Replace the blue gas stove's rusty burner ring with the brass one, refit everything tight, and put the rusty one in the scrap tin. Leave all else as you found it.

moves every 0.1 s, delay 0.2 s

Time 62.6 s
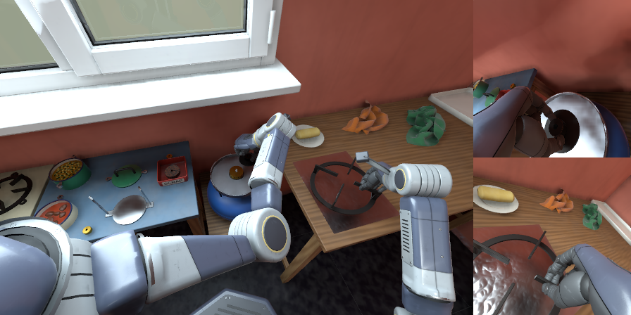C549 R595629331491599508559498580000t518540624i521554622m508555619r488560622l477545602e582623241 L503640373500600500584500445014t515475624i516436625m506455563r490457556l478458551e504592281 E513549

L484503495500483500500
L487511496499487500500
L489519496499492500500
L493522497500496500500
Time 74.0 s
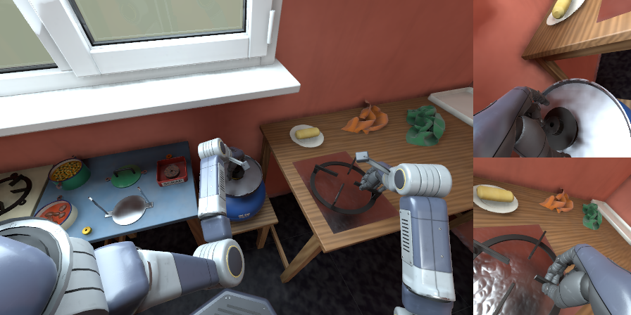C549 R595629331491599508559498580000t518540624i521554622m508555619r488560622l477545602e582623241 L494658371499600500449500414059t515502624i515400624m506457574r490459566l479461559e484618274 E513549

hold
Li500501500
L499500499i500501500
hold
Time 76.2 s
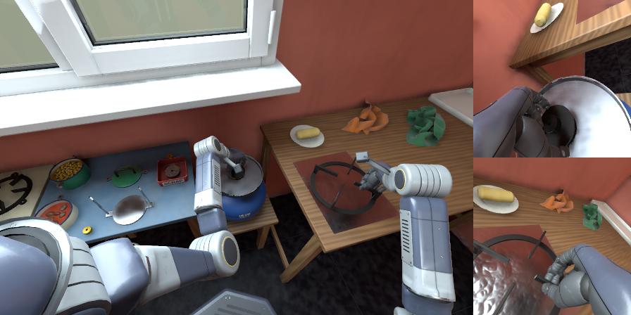C549 R595629331491599508559498580000t518540624i521554622m508555619r488560622l477545602e582623241 L494660371499600500428500431041t516491624i515413625m506457567r491460560l479459554e482616280 E513549

L499497499500508500500
L500497498500507500500
L500498498501506499500t499467494m500499499r499499499l500500499
L499498499501506499500
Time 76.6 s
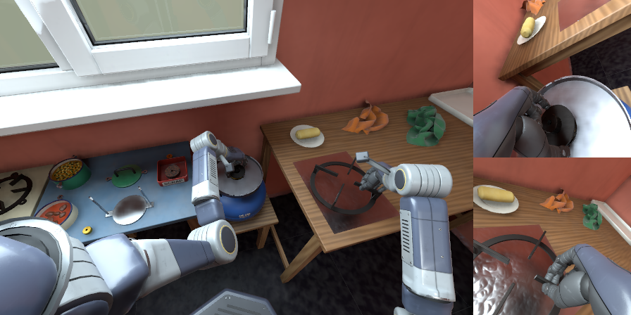C549 R595629331491599508559498580000t518540624i521554622m508555619r488560622l477545602e582623241 L494660371499600499417499444041t517491625i514413625m507457564r490459557l478458552e480615284 E513549

L499497499500507500500
L500497499500511500500t498467494i504532495m500499499r500499499
L500497499500515499500
L499497498500512499500
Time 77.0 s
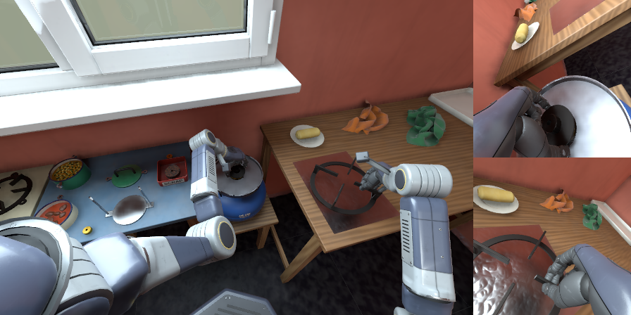C549 R595629331491599508559498580000t518540624i521554622m508555619r488560622l477545602e582623241 L494660371499600500412499452041t517491625i514413625m506456563r490458557l478459551e479614287 E513549

L499497499501508500500
L499497499500507500500
L499497498500507499500
L499499499501499500500t497468493
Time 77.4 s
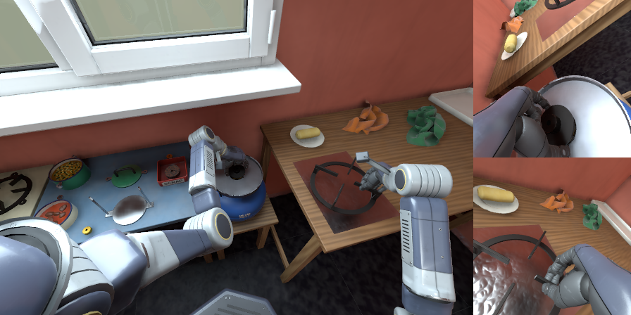C549 R595629331491599508559498580000t518540624i521554622m508555619r488560622l477545602e582623241 L494660371499600500406499467041t517490625i514414625m506455562r490457556l478459551e478612290 E513549

hold
L499498498500499500500
L499498499
hold
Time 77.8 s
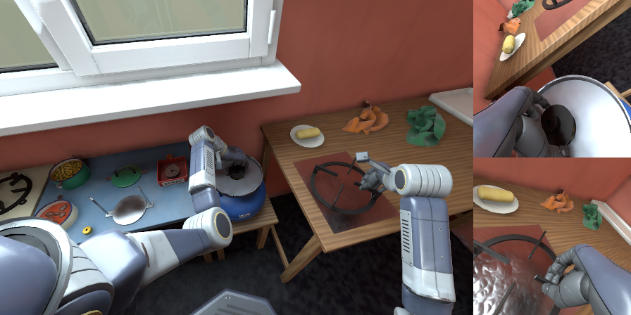C549 R595629331491599508559498580000t518540624i521554622m508555619r488560622l477545602e582623241 L494660371499600500406499466040t516490624i515414625m506455562r490457556l478459551e478613290 E513549

L499498499500502500500
L499498499500506500500
L499498499500511500500t497469494
L499498499500513499500
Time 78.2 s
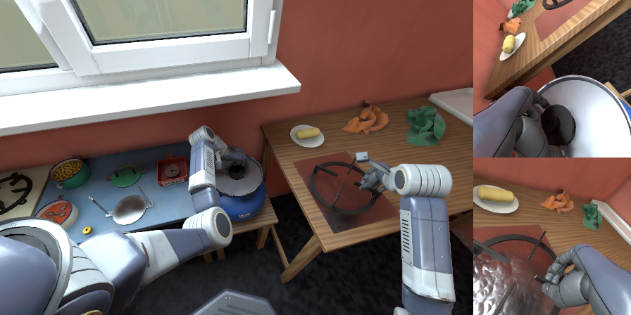C549 R595629331491599508559498580000t518540624i521554622m508555619r488560622l477545602e582623241 L494660371499600500405499469040t517490624i515414625m506455562r490457556l478459551e477612291 E513549

L499497499500513499500
hold
L499497498501503500500
hold
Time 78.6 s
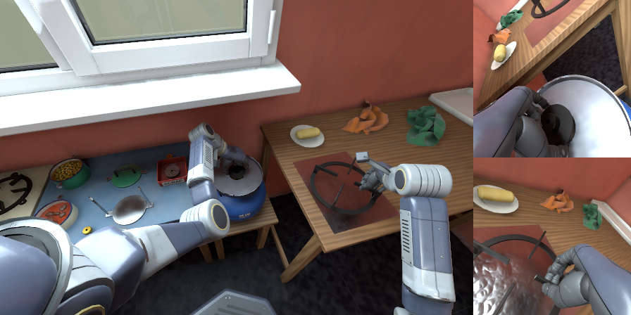C549 R595629331491599508559498580000t518540624i521554622m508555619r488560622l477545602e582623241 L494661371499600500401499483040t517489624i514414625m506455562r490457556l478459551e475610295 E513549

hold
L499496499500507500500t496464492i505537493
L499495499500512500500t496460490i505541491
L499494499500513499500t496459489i505542490
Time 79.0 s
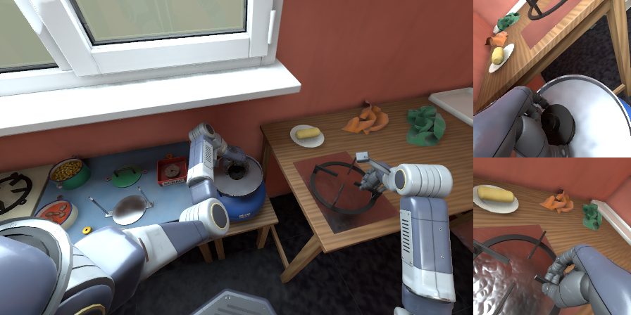C549 R595629331491599508559498580000t518540624i521554622m508555619r488560622l477545602e582623241 L494661371499600500401499487040t517489624i514414625m506455562r490457556l478459551e475610295 E513549

L500494499500513499500
L499493499500511500500t496459489
L499493499500508500500
L499493499500506499500
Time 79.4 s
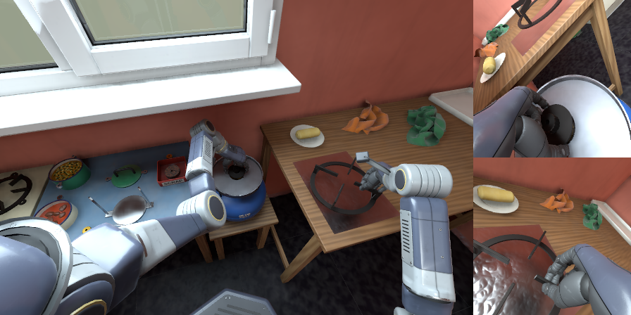C549 R595629331491599508559498580000t518540624i521554622m508555619r488560622l477545602e582623240 L494661371498600500400498502039t518489624i512414625m506455562r490457556l478459551e473607299 E513549

L499493499501506499500
L499493499501506499500t493459488i507543490
L499498498500499500500
Lt491459488
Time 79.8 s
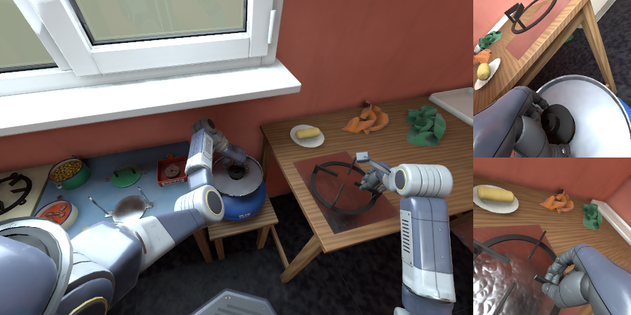C549 R595629331491599508559498580000t518540624i521554622m508555619r488560622l477545602e582623240 L494661371498600500400498508039t519489624i512414625m506455562r490457556l478459551e472606301 E513549

hold
hold
hold
Lt496477496i505525498
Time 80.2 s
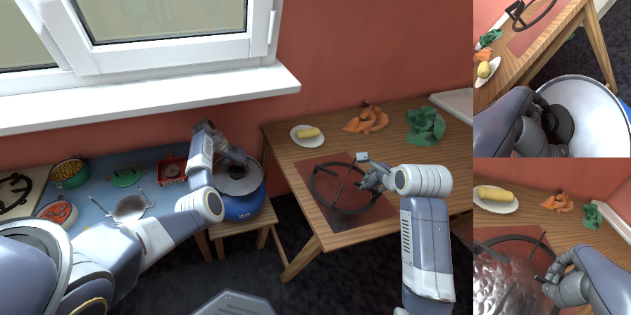C549 R595629331491599508559498580000t518540624i521554622m508555619r488560622l477545602e582623241 L494661371498600500400498504038t517488624i513414625m506455562r490457556l478459551e473606300 E513549

L499496499t499498500i500502500
L499495499t500501500i500499500
L499495498t499502500i499498500
L499495498t499502500i500498500
R497498500 L499494498t499508499i501495500m500501502r500501502l500500501
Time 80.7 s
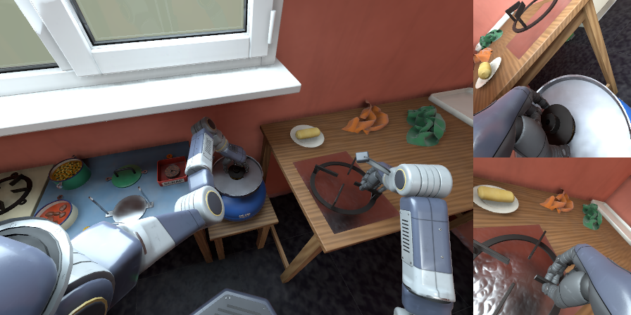C549 R595629331491599508559498580000t518540624i521554622m508555619r488560622l477545602e582623241 L494660371498600500400498505043t518491624i513411625m506455562r490457556l478459551e473606300 E513549

R486499504 L499485498t499514499i502489500m500502507r500501504
R473500508500499501500 L499476497500499500500t498511500m500502508l501502505
R461502512500498501500 L496473492500496500500t499504500i502497500m500501507r500501506l500501503
R454502515500498502500 L492476485499492500500i501505500m500500505l501502505
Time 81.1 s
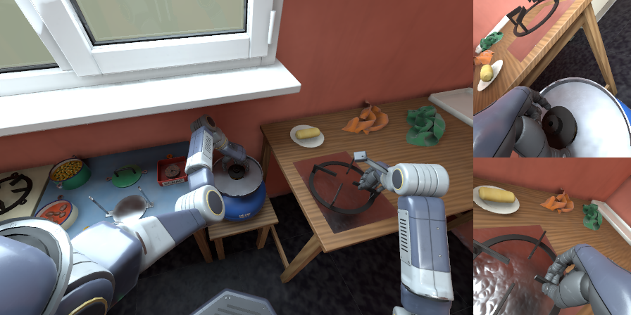C549 R591629333491599508559499581000t518540624i521554622m508555619r488560622l477545602e581623243 L494655371498600500400498506057t516502624i514401625m506457567r490459559l478459552e474606300 E513549

R450503516 L490485477499487499500m500499504r500501505l501501504
R450502517500499502500e497494523 L487492471500484499500i500502500r500500502l501501504
R449503517500498502500e497492525 L485493469500483500500r500500502l500500502
R450502517500498502500 L486490469500483500500e505517468
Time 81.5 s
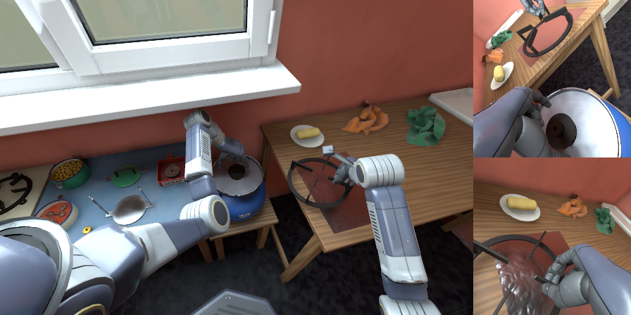C549 R571631340489599507557500582000t518540624i521554622m508555619r488560622l477545602e579622251 L491646363499600500400499490057t515503624i515404625m506457573r490460565l479461558e477613290 E513549

R450503517500498502500 L486490469500482500500
R450503517501498502500 L486492470499482500500
R450502517501498502500 L486493470499483500500
R450502517500498502500 L486493469500483500500
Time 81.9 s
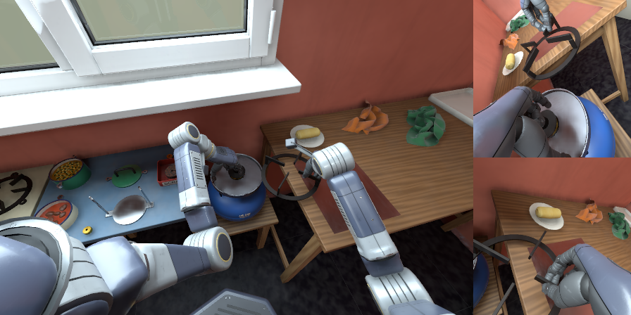C549 R549633348487599506555503584000t518540624i521554622m508555619r488560622l477545602e574618263 L485643350499600500407499464057t516502624i515404625m506456574r490460566l478461559e477621275 E513549

R450502517e481486529 L486493469500483500500
R450503516500498502500e479484528 L487493470499483500500
R451503517e476484525 L487493470499483500500
R453504516501498502500e473485522 L487493469500483500500e464512465
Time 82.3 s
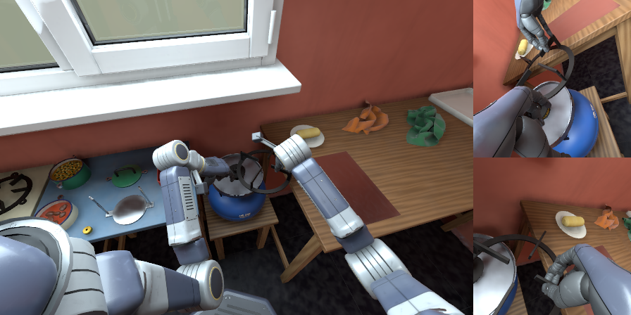C549 R527635356485599505553504585000t518540624i521554622m508555619r488560622l477545602e565612276 L479640337499600500420500441057t516502624i515404625m506456574r490460566l478461559e470628259 E513549

R465510511 L487494472500485500500e451511469
R478517507 L489494477500487500500e431506478
R487520505 L491494479500487500500e419498485
R495521502 L492495479500488499500e428491488
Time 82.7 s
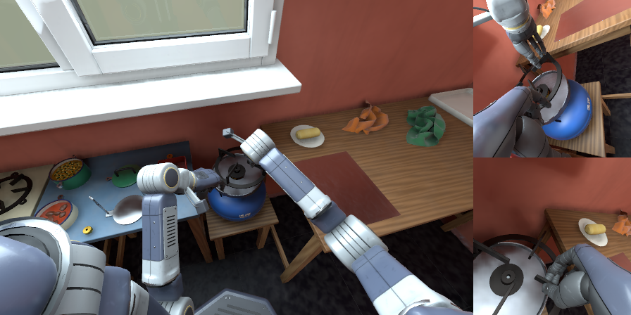C549 R509640362483599504551505586000t518540624i521554622m508555619r488560622l477545602e556608282 L473637325499600500436500423057t516502624i515404625m506456574r490460566l478461559e447632246 E513549

R500518499500499501500 L493497481499491499500e453489490
R501508498 L497498489499495499500
R501500498501500501500
hold
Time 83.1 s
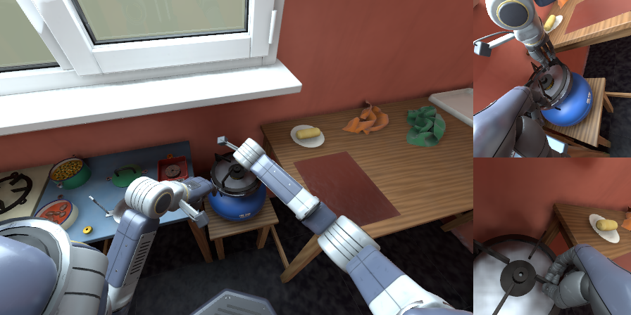C549 R506649363483599503550506586000t518540624i521554622m508555619r488560622l477545602e555609281 L470635317500600500449500414057t516502624i515404625m506456574r490460566l478461559e424629241 E513549

R501498499
hold
R501498499
R502498499 L502500498
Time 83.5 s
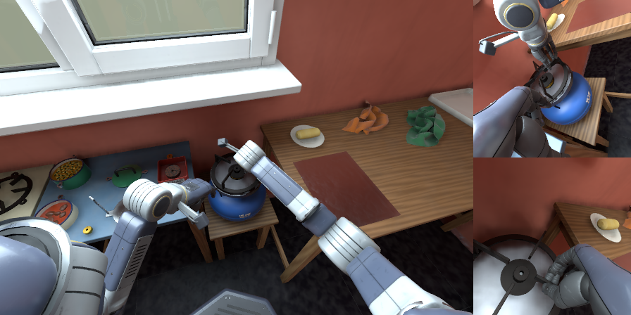C549 R507649363483598504550505586000t518540624i521554622m508555619r488560622l477545602e555610281 L470635317500600500449500414057t516502624i515404625m506456574r490460566l478461559e424629241 E513549

hold
hold
hold
R501507499500500501500
R502515500
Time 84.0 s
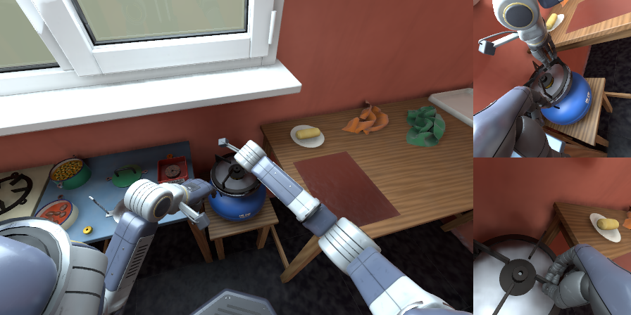C549 R507649363483598504550505586000t518540624i521554622m508555619r488560622l477545602e555610281 L470635317500600500449500414057t516502624i515404625m506456574r490460566l478461559e424629241 E513549

R502515499
R501510499
R500505499
R500501499
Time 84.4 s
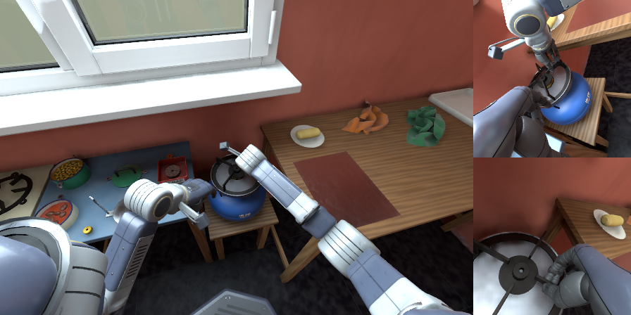C549 R507655363483598503550506586000t518540624i521554622m508555619r488560622l477545602e555611279 L470635317500600500449500414057t516502624i515404625m506456574r490460566l478461559e424629241 E513549

Rl501499498
Rl501499497
Rt503525488i499488494m497490494l501499498
Rt501509497i500496498m499497498l500500501
Rt500499500i500501500m500501500r500501500l499502503
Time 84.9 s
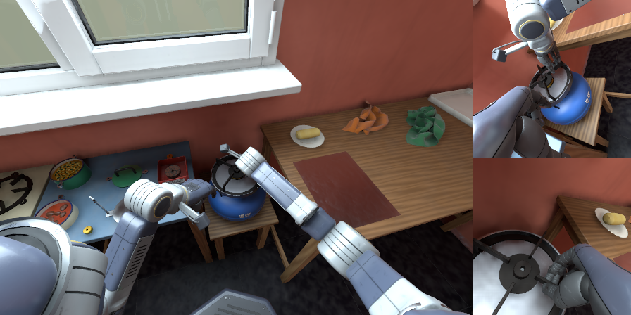C549 R507656364482598504550506586000t518540624i522554622m508555619r488560622l478544600e555611279 L470635317500600500449500414057t516502624i515404625m506456574r490460566l478461559e424629241 E513549

R501498499t500498500i500502500m501502500r500503500l499503502
R501497499t500497500i500503500m501503501r500504500l499504501
R500497499t500496499i500504500m502504500r500505500l499505501
R500494499t499483500i500517503m502516504r500511500l497515505
R500485499t498476500i500526503m499520505r500517500l496525508
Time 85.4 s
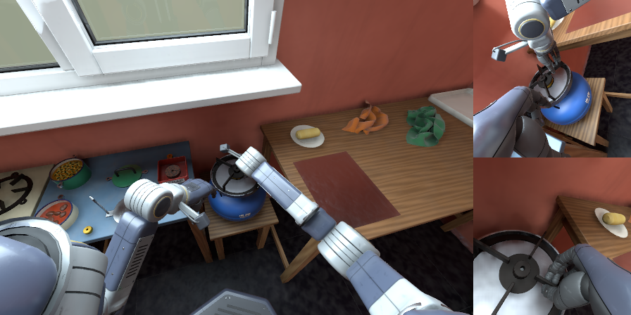C549 R507655363482598504550506586005t517537624i522557622m509557620r488563622l477548602e555611279 L470635317500600500449500414057t516502624i515404625m506456574r490460566l478461559e424629241 E513549

R503475498500499500500t498474501i500528503m499524505r500516501l495532507
R513471493500498498500i499517501m497518502r500514500l498527502
R526472486499497496500i499506500r500509499
R535476481499495495500i499501500m496503500l501507498e525504490
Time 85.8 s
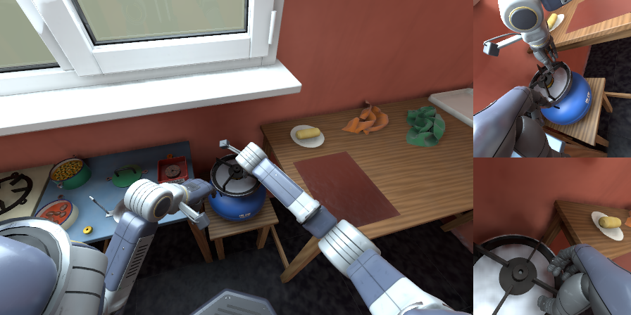C549 R508647363483598504549505587056t516512625i522584626m508581625r488581622l472579611e557611280 L471635317500600500449500414057t516502624i515404625m506456574r490460566l478461559e424629241 E513549

R539480479499494494500m497500500e527506486
R540483478499494494500r500501500e525507484
R540484478499495494500e523506483
R537484480499495494500
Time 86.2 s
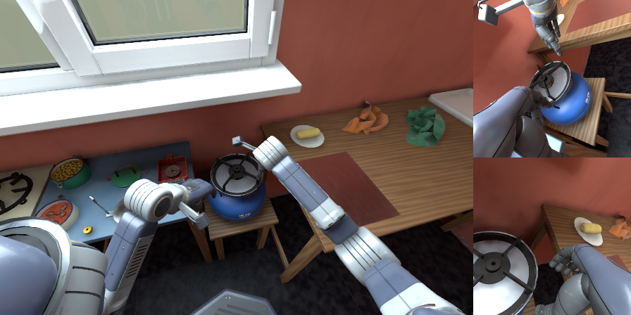C549 R524637355490600502543502590066t515507625i521587626m504587625r487587621l472589609e568614273 L470635317500600500449500414057t516502624i515404625m506456574r490460566l478461559e424629241 E513549

R532486482498495495500
R525489486499497496500
R519492490500498497500
R510496494499499498500
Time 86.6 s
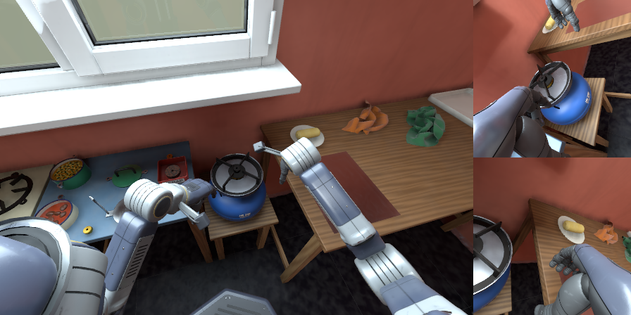C549 R540631347498600500536500593066t515507625i521588626m504587625r487588621l473589609e575616267 L470635317500600500449500414057t516502624i515404625m506456574r490460566l478461559e424629242 E513549

R503498497
hold
hold
hold
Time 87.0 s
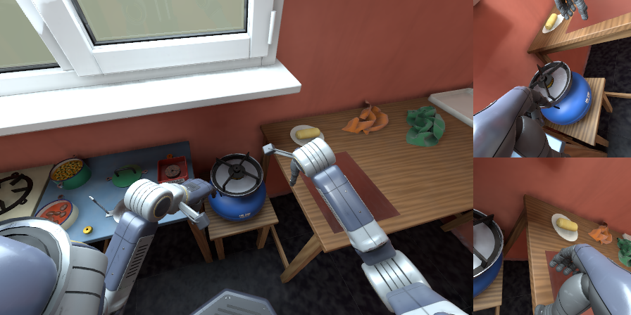C549 R543629345500600500535500594066t515507625i521588626m504587625r487588621l473589609e576616266 L470635317500600500449500414057t516502624i515404625m506456574r490460566l478461559e424629241 E513549

hold
R500500500
hold
hold
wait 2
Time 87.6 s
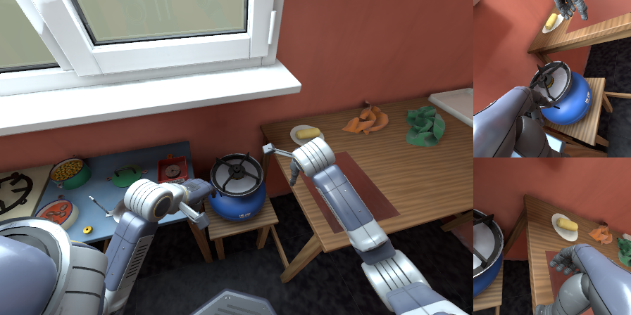C549 R543630345500600499535500594066t515507625i521588626m504587625r487588621l473589609e576616266 L470635317500600500449500414057t516502624i515404625m506456574r490460566l478461559e424629241 E513549

hold
hold
hold
hold
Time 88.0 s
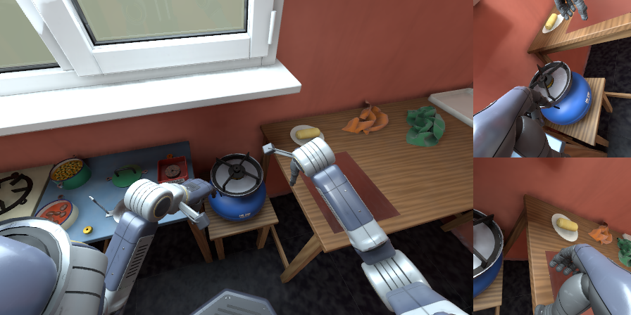C549 R543630345500600500535500594066t515507625i521588626m504587625r487588621l473589609e576616266 L470635317500600500449500414057t516502624i515404625m506456574r490460566l478461559e424629242 E513549

hold
hold
hold
hold
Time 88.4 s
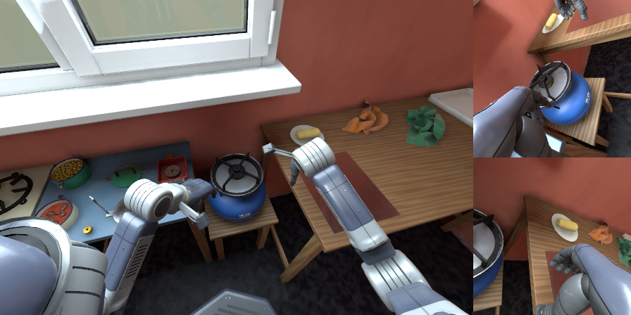C549 R543630345500600500535500594066t515507625i521588626m504587625r487588621l473589609e576616266 L470635317500600500449500414057t516502624i515404625m506456574r490460566l478461559e424629242 E513549

done
